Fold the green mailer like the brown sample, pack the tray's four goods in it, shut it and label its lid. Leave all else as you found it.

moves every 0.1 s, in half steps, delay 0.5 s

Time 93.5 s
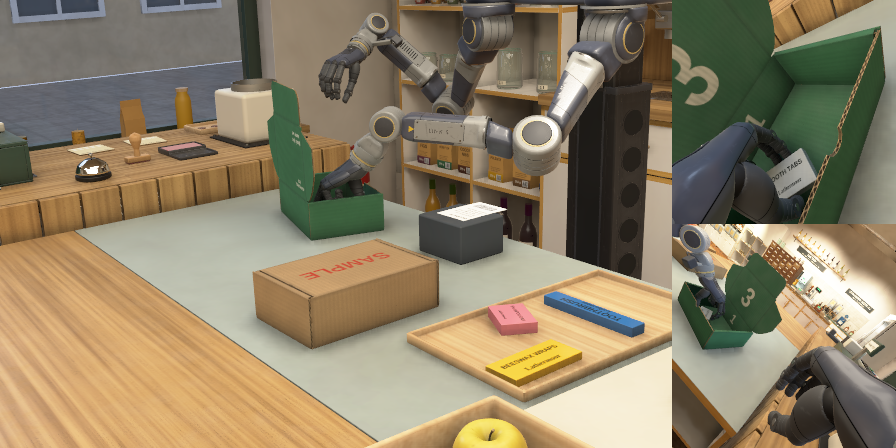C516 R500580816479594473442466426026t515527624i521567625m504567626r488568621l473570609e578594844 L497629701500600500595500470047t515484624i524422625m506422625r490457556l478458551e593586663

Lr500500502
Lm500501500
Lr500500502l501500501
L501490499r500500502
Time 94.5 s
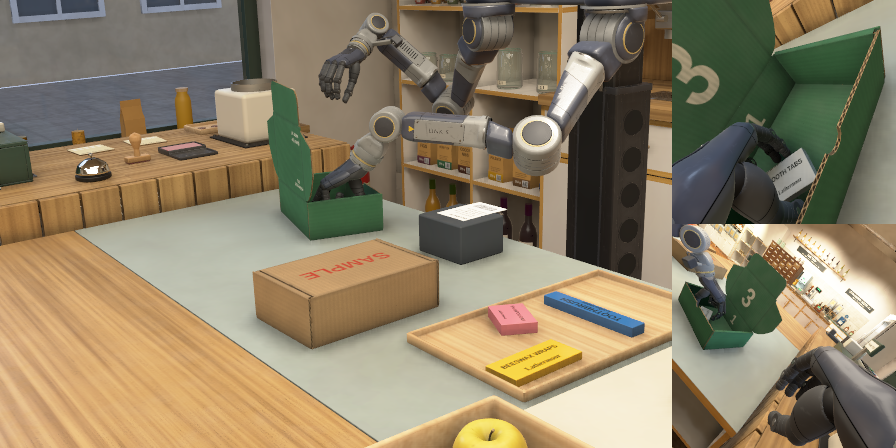C516 R500580816479594473442466426026t515527624i521567625m504567626r488568621l473570609e578594844 L497628701500600500595500470054t515488624i524419625m506419625r490459564l479460558e593586663

L526486385506462511500
L529490382504454507500
L537492390503452503500e547522503
L548494399503454500500e543520504
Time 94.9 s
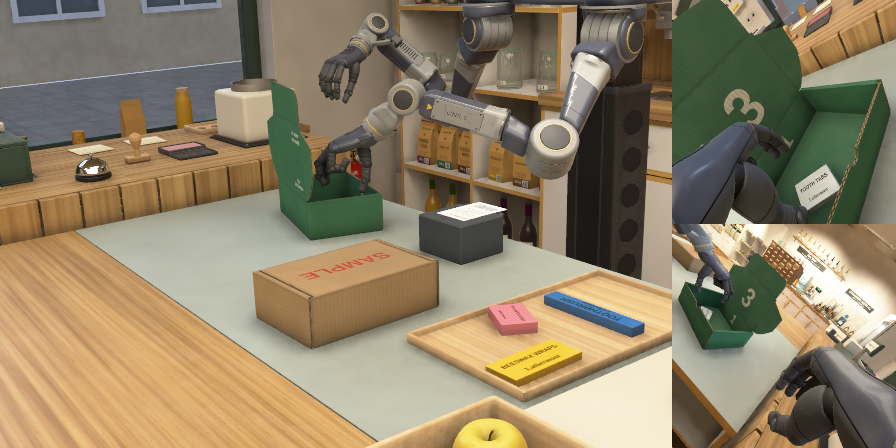C516 R500580816479594473442466426026t515527624i521567625m504567626r488568621l473570609e578594844 L500606698480598507592521467073t515497625i524409626m507409625r490459566l478461559e602588657

L562494407501452499500e542524514
L576496413503450497500e543528524
L588496418504448498500e543530530
L598496422506446497500e542528534
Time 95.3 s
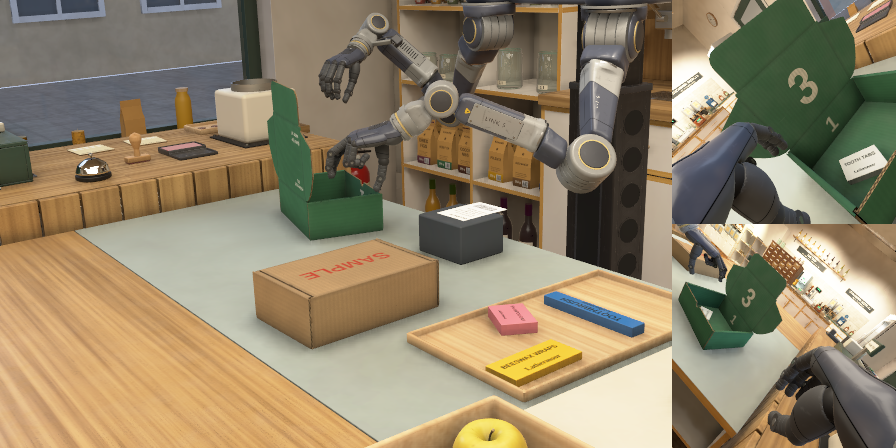C516 R500580816479594473442466426026t515527624i521567625m504567626r488568621l473570609e578594844 L506601675467594504594534492080t515500624i524406625m506406625r490459566l478461559e616596655

L608498428504442496500e538526541
L607498436504444496500e531524540
L568500462503464497500e516514524
L524500489
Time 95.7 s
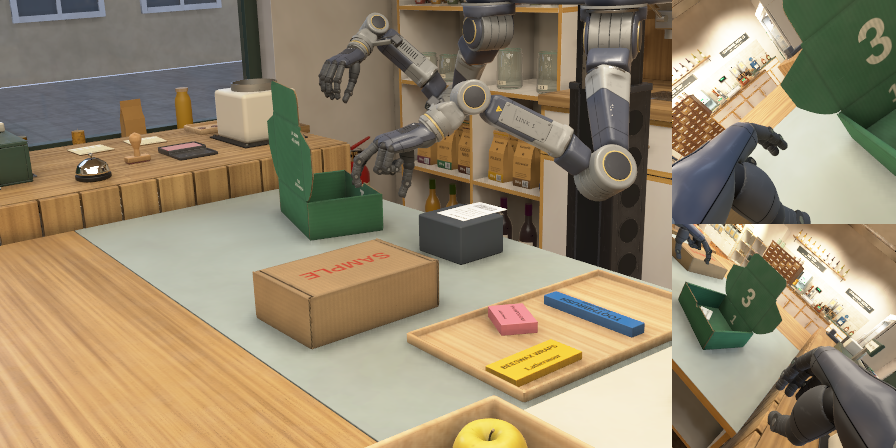C516 R501580816479594473442466426026t515527624i521567625m504567626r488568621l473570609e578594844 L519600653467594494590533528080t515500624i524406625m506406625r490459566l478461559e626601659

hold
hold
hold
L503500500
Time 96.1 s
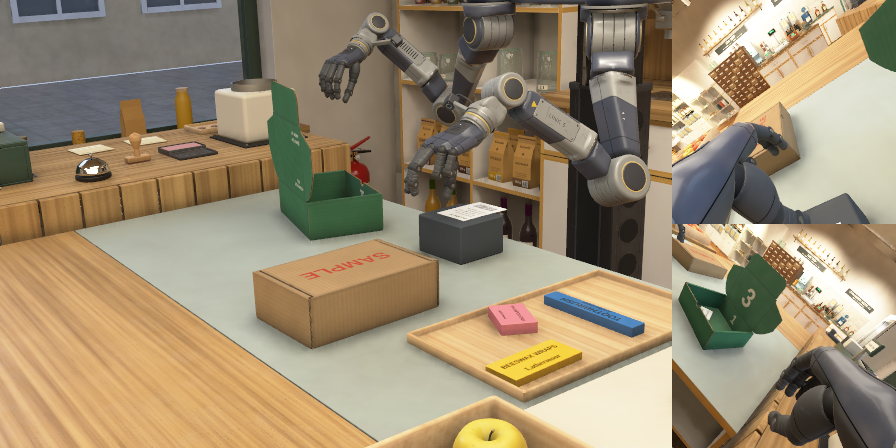C516 R501580816479594473442466426026t515527624i521567625m504567626r488568621l473570609e578594844 L541600637473595485571530564080t515500624i524406625m506406625r490459566l478461559e635608668

hold
L503500500
hold
L503500500
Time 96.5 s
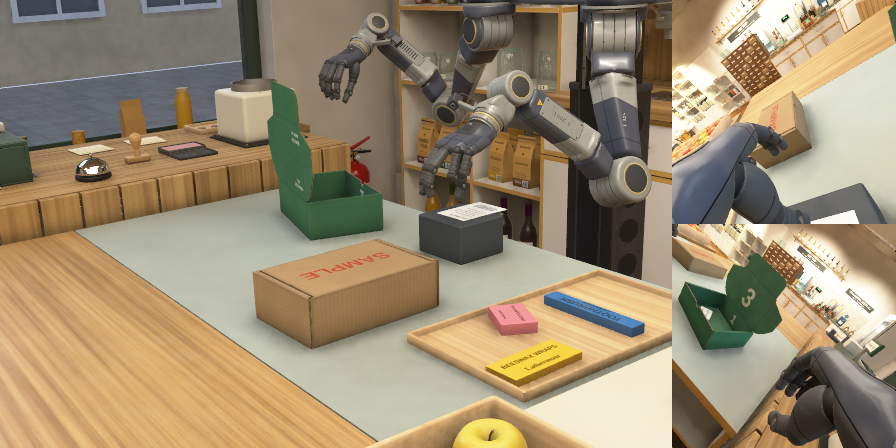C516 R500580816479594473442466426026t515527624i521567625m504567626r488568621l473570609e578594844 L544600636474595484568529568080t515500624i524406625m506406625r490459566l478461559e636608669

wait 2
B500503497
B502513488
B504526475
B506539462
B508549453
B510556446
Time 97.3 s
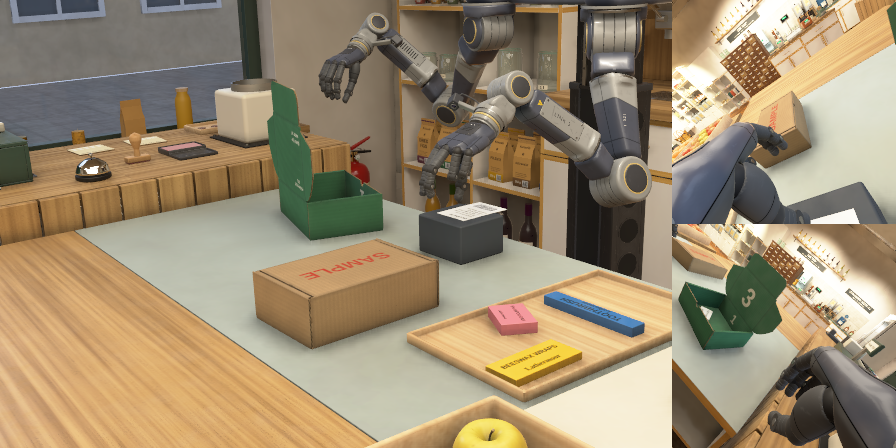C516 R501580816479594473441466426026t515527624i521567625m504567626r488568621l473570609e578594844 L544600636475595484568529567080t515500624i524406625m506406625r490459566l478461559e636608669

B511559443
B511559443
B510555446
B508548453
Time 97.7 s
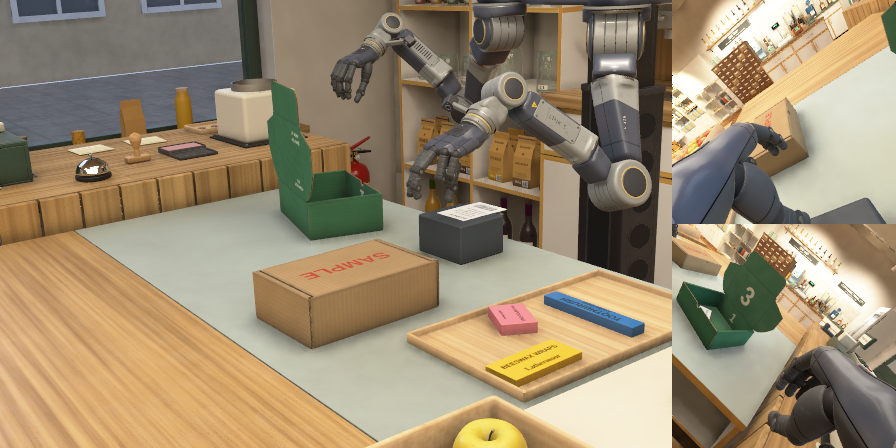C516 R510580815477594475435466432026t515527624i521567625m504567626r488568621l473570609e587594838 L538600632473595486574529561080t515500624i524406625m506406625r490459566l478461559e633608659

B506539462
B505527473
B503514486
hold
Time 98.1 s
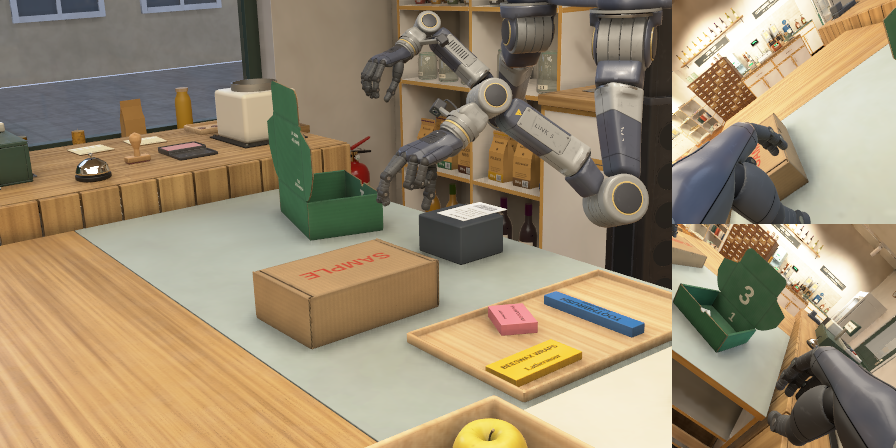C516 R529580810473594480424466444026t515526624i521567625m504567626r488568621l473570609e608594820 L524600624471595491583529548080t515500624i524406625m506406625r490459566l478461559e623608635

hold
hold
hold
hold
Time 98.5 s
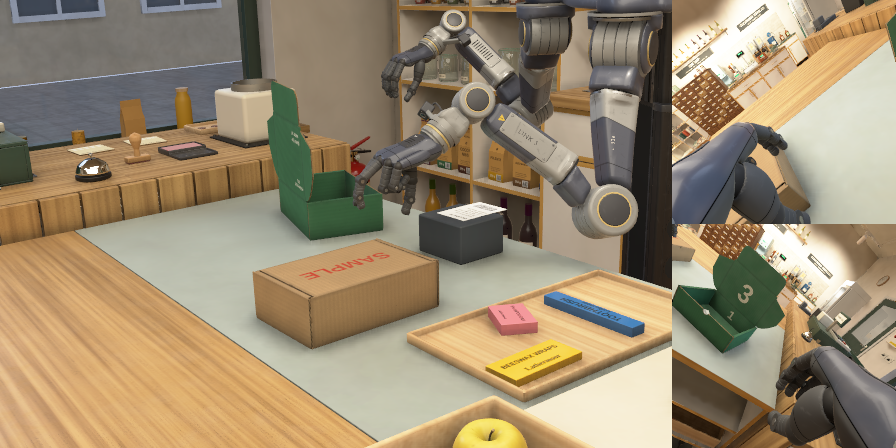C516 R539579805470594483419466452026t515526624i521567625m504567626r488568621l473570609e621594805 L515600621471595495588529539080t515500624i524406625m506406625r490459566l478461559e613608620

hold
hold
hold
L508498494500496500500
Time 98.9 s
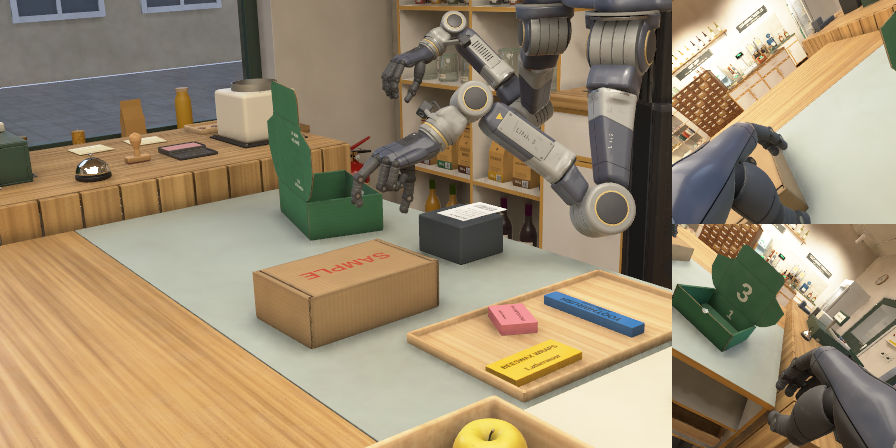C516 R539580806470594482419466453026t515527624i521567625m504567626r488568621l473570609e621594804 L515600622471595494588529538080t515500624i524406625m506406625r490459566l478461559e613608620

L533500459500478500500
L560502422501456499500
L569502406503448497500
L565502402501446496500
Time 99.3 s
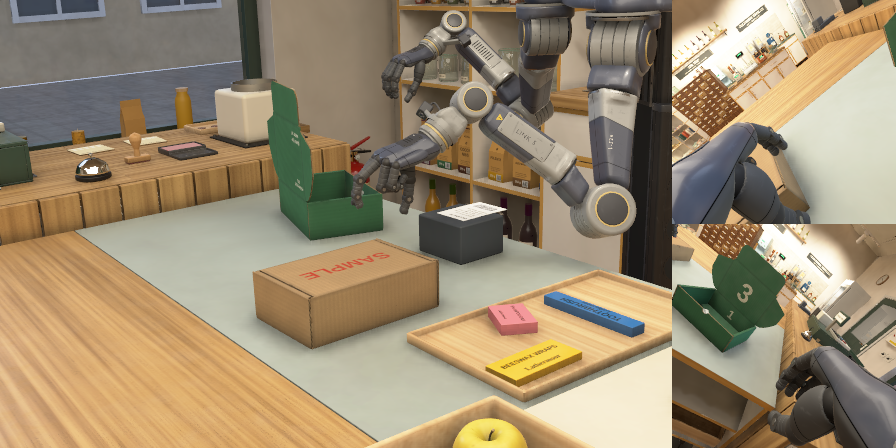C516 R539580805471594483419466452026t515527624i521567625m504567626r488568621l473570609e621594804 L515600622471595494588529538080t515500624i524406625m506406625r490459566l478461559e613608620

L557504398501446496500e505498494
L550504394501446496500e499494480
L547502385503446497500e491488472
L544502382503446497500e485484467
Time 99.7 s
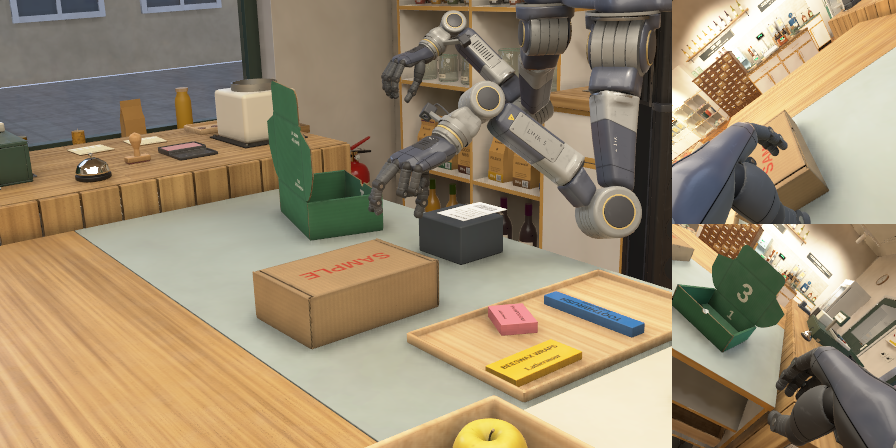C516 R539580806471594483419466452026t515527624i521567625m504567626r488568621l473570609e621594804 L524600610473596489577528557080t515500624i524406625m506406625r490459566l478461559e616610623

L543502378503446497500e482480461
L540502378503448497500e477476457
L537502378503448497500e473470453
L536504380503448497500e471466451
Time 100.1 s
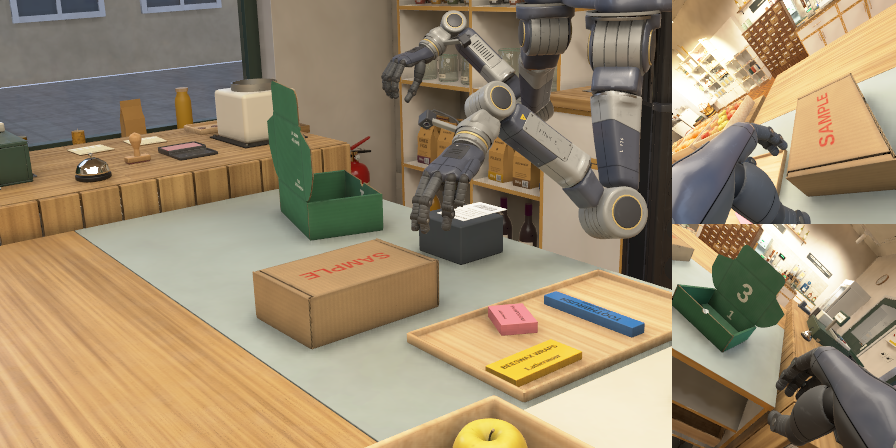C516 R539580806471594483419466452026t515527624i521567625m504567626r488568621l473570609e621594804 L536601588482597481549525583080t515500624i524406625m506406625r490459566l478461559e618610622

L536504386504448498500e469462452
L533506391503450497500e467456453
L531508400503450497500e465452456
L528516409503452497500e463452460
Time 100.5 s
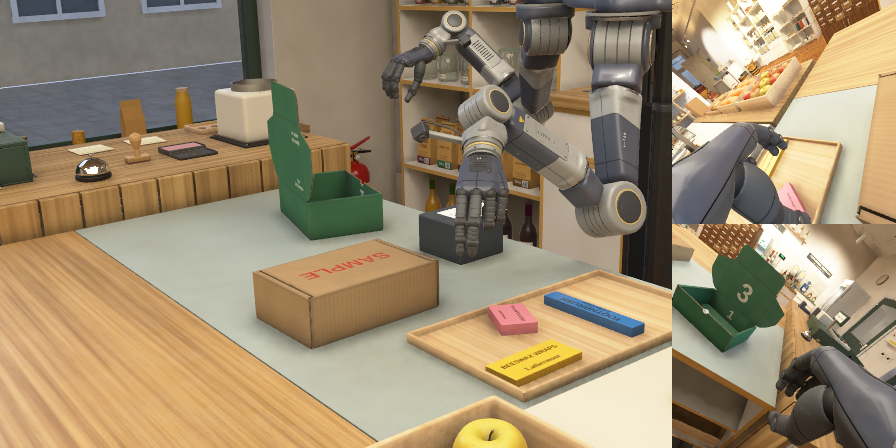C516 R539580805471594483419466452026t515527624i521567625m504567626r488568621l473570609e621594804 L545602561492597479512522597080t515500624i524406625m506406625r490459566l478461559e614606614

L524548419503454497500
L522574433503458497500
L513556463501474499500
L505520489
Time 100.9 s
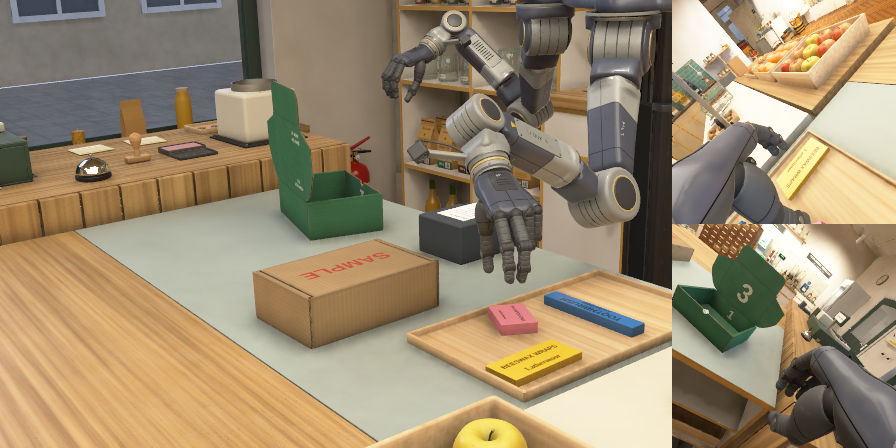C516 R539580805470594483419466452026t515527624i521567625m504567626r488568621l473570609e621594804 L553603536502598481474519595080t515500624i524406625m506406625r490459566l478461559e608598603

hold
hold
hold
hold
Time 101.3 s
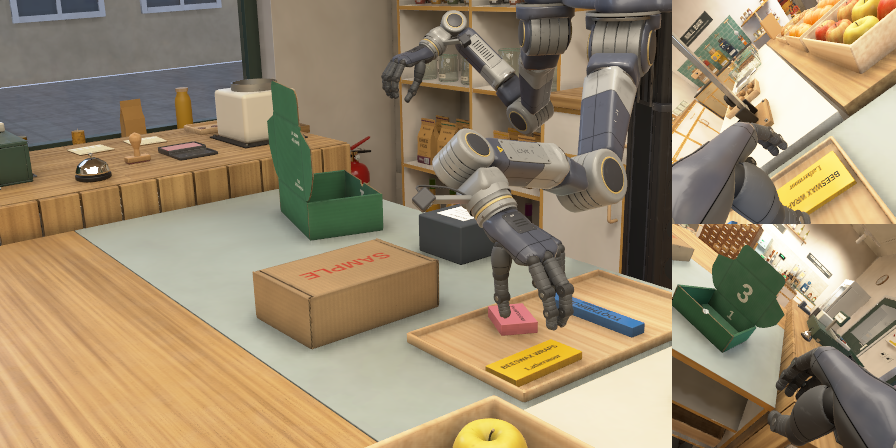C516 R539580805471594483419466452026t515527624i521567625m504567626r488568621l473570609e621594804 L559614520510599487445517581080t515500624i524406625m506406625r490459566l478461559e600588597

L499500501
L499500501
hold
hold
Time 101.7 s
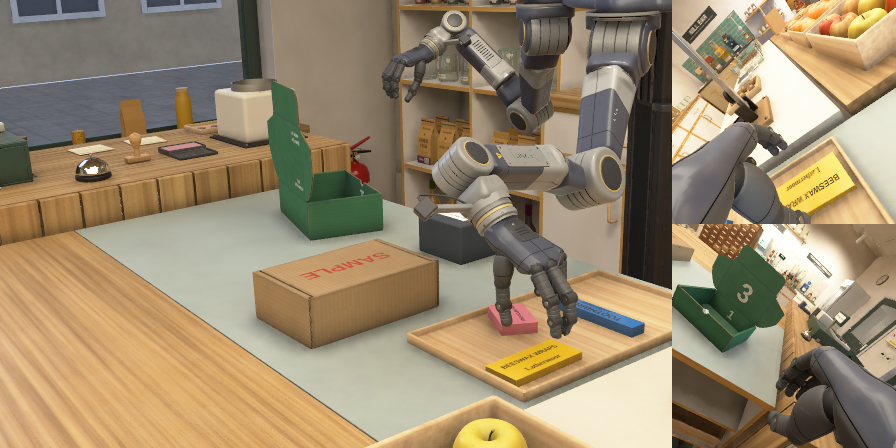C516 R539580805470594483419466452026t515527624i521567625m504567626r488568621l473570609e621594804 L559615519510599486444517581080t515500624i524406625m506406625r490459566l478461559e599587596

L503524500510500510500t500498500m500501500
L504552498520500516500t500494500i500503500m500503500r500500499l500499499
L506560497520500513500t500497500m500504500r500501500l501500500
L504552498513500509500t500497500i500502500m500502500
L503532500t500493500i500504500m500504500r500500499l500500499
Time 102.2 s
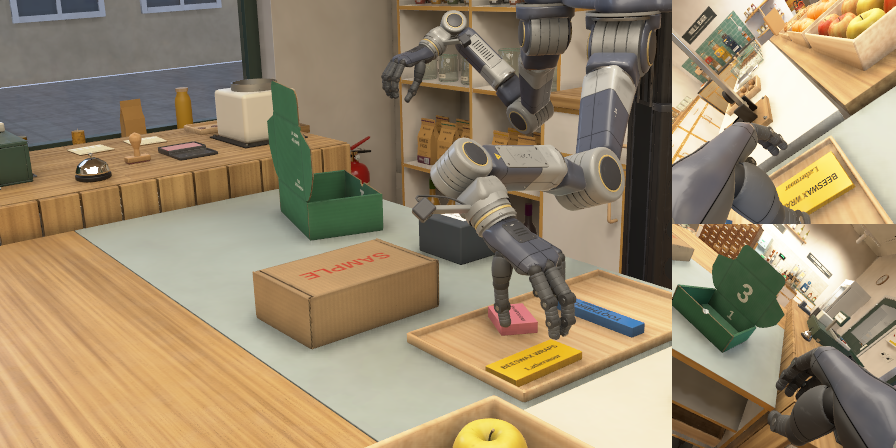C516 R539580805471594483419466452026t515527624i521567625m504567626r488568621l473570609e621594804 L559615519510599486444517581080t515500624i524406625m506406625r490459566l478461559e599587596

L501510501501500501500t499500500i500502500m500501500r500499500l500500501
hold
Lt500497500i500504500m500504500r500500501l500500501
Lt500489500i500512500m500512500
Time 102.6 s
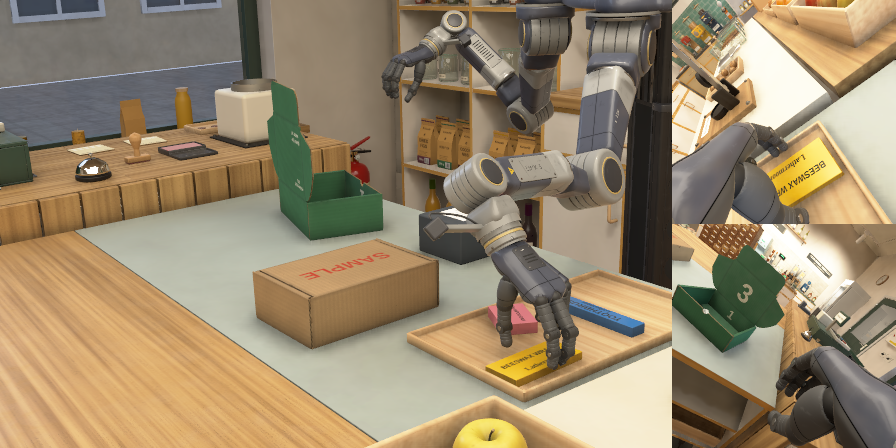C516 R539580805471594483419466452026t515527624i521567625m504567626r488568621l473570609e621594804 L559626519501600498443502582073t515497624i524408625m506409625r490460566l479461559e599588596

hold
Lt500489500i500506500m500511500
Lt500496500m499500500r500500499
Lt501492500i500503500m500501500r500500497l501500498
Lt501489499i500505500m500502500
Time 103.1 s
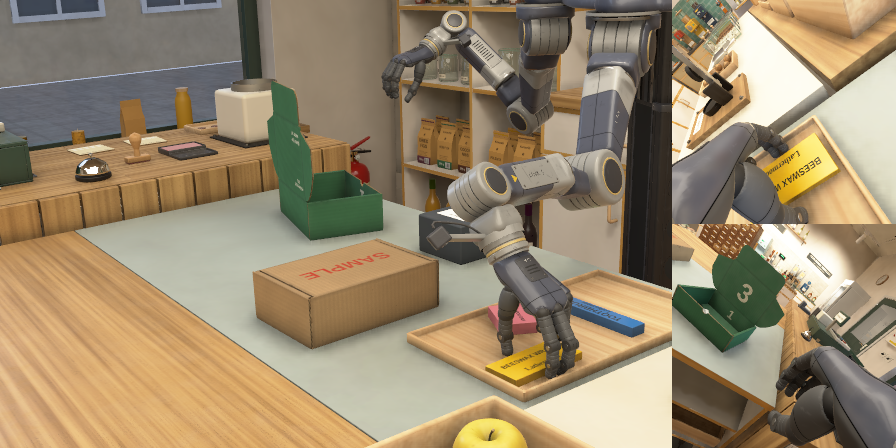C516 R539580805471594483419466452026t515527624i521567625m504567626r488568621l473570609e621594804 L559628519500600500443500582070t515495624i524411625m506410625r490459566l479461560e599588597

Lr500500497l501500497
Lt500488498i499507499m500506499r500500497l501500497
Lt500488499i499508499m500507499
Lr500500497l500500498
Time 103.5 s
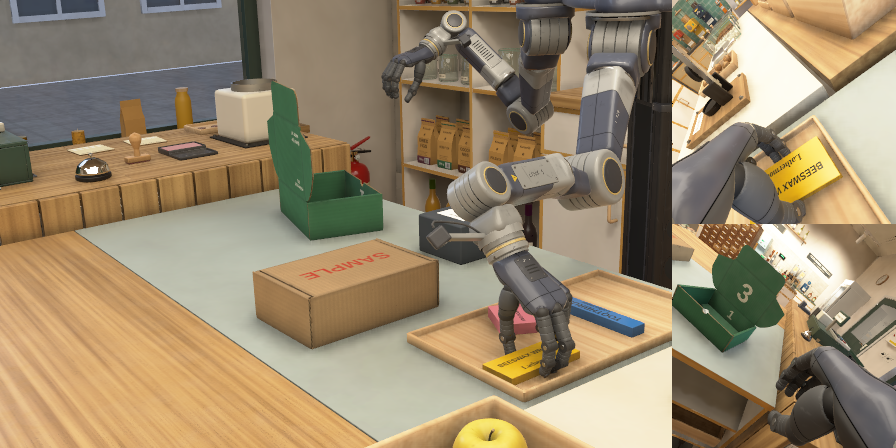C516 R539580805471594483419466452026t515527624i521567625m504567626r488568621l473570609e621594804 L558628519500600500443500582054t515488625i524420625m506420625r490460566l478461560e599588597

L503496500499500499500r500500497l500500498
L501464501485500489500
L500424506474502481500m500505499r500499497l500499498
L494396524478514488500
L489392544487528496500e524516503
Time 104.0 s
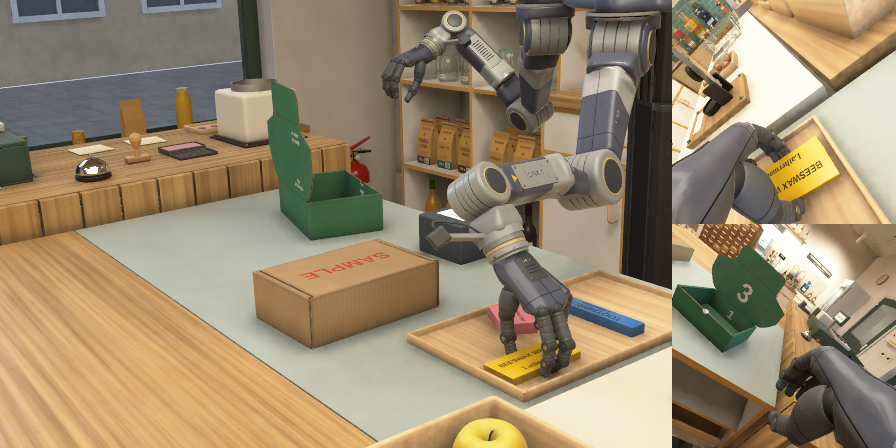C516 R539580805471594483419466452026t515527624i521567625m504567626r488568621l473570609e621594804 L559628519500600500443500582051t515487624i524420625m506420625r491460562l479461556e599588597

L484424564494540500500i500506499r499499499l500499498e532528513
L477460580499546501500e533540529
L472482591497550503500e535546538
L469488600497552503500r500499499l500499499
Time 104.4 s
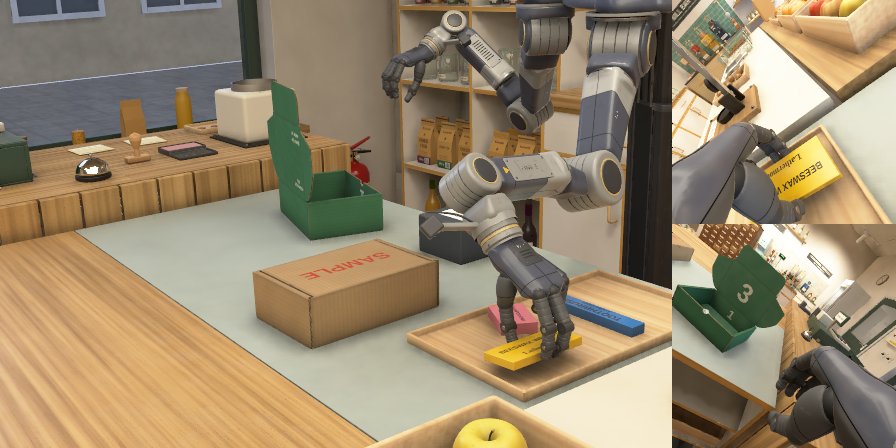C516 R539580805471594483419466452026t515527624i521567625m504567626r488568621l473570609e621594804 L559620519507599490444513582051t515487625i523421625m506421625r491460559l479461554e599588597

L468490607497552503500
L466492613497554503500
L463494616496554504500e527532544
L463496619496554504500e525526540
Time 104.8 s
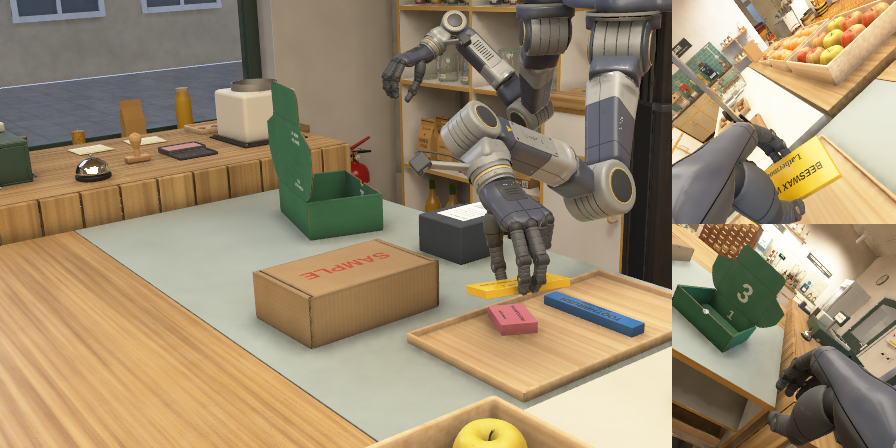C516 R539580805470594483419466452026t515527624i521567625m504567626r488568621l473570609e621594804 L554603532504598481468519593051t515487625i524421625m506421625r490458557l478459552e605595601

L462496620497552503500e520522540
L462496620497552503500e514518538
L461498617497550503500e514514532
L464500614497548503500e509512528
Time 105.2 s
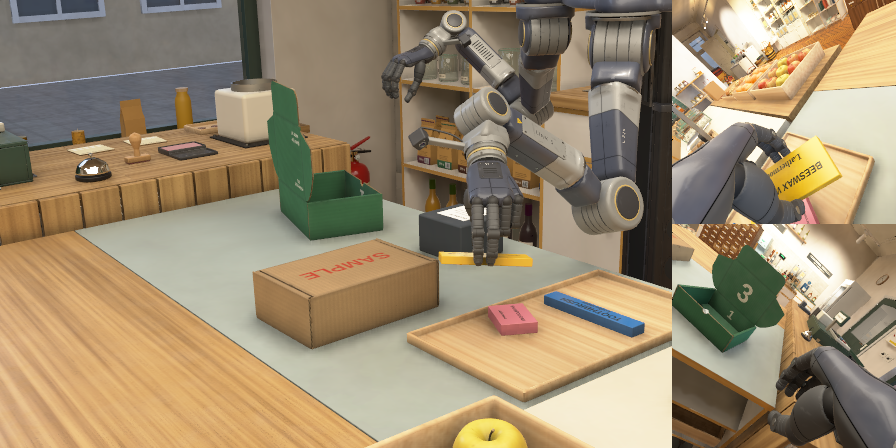C516 R539580805471594483419466452026t515527624i521567625m504567626r488568621l473570609e621594804 L547601555494598479507521597051t515487625i524421625m506421625r490458556l478458551e612604611

L464500612497546503500e506508522
L465500610497546503500e503506517
L465500607497546503500
L465500607499544504500
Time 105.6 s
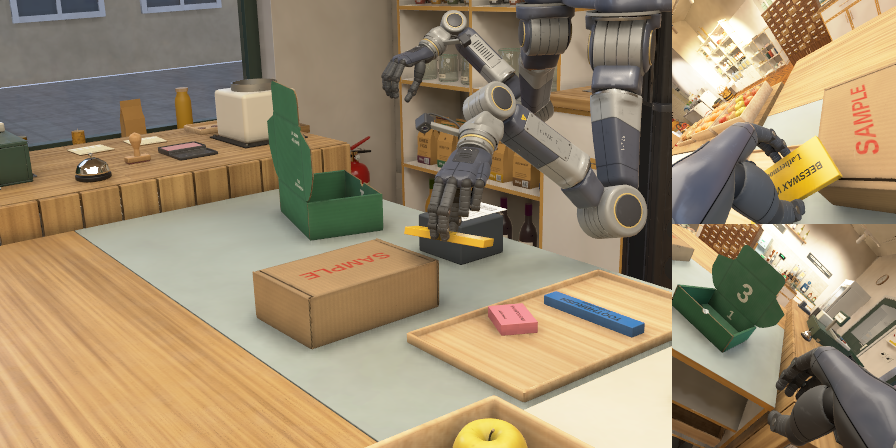C516 R539580805471594483419466452026t515527624i521567625m504567626r488568621l473570609e621594804 L537601582483597480544525586051t515487625i524421625m506421625r490458556l478458551e617609620

L467500609497542506500t502487499r500499500
L467500609497542506500
L465500607499542504500e477492487
L464500606499540504500e465488479
